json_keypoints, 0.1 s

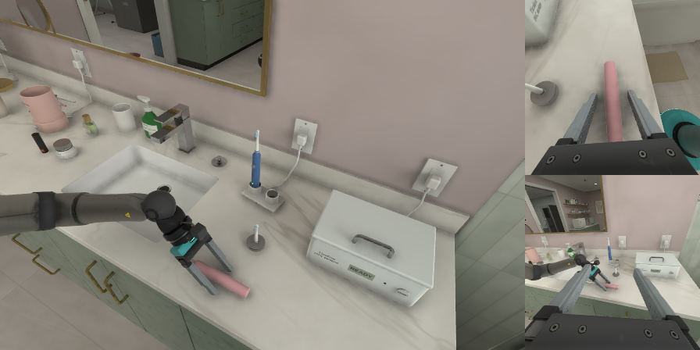R 344 -96 320, 47 87 -15, 85 -49 -17, 80. L 432 183 16, 45 -47 -76, -71 -71 1, 56. Camera 398 -148 651, 26 69 -67, 95 -30 5
{"right": {"points": [287.4, -200.7, 338.1, 300.9, -71.8, 328.1, 386.4, -120.9, 311.2]}, "left": {"points": [377.3, 238.8, 107.4, 404.7, 155.8, 16.9, 458.6, 209.4, 15.9]}}

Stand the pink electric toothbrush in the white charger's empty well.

{"right": {"points": [287.4, -200.8, 338.1, 300.9, -71.8, 328.1, 386.4, -120.9, 311.1]}, "left": {"points": [377.1, 238.9, 107.6, 418.8, 170.0, 16.7, 444.3, 195.5, 16.3]}}
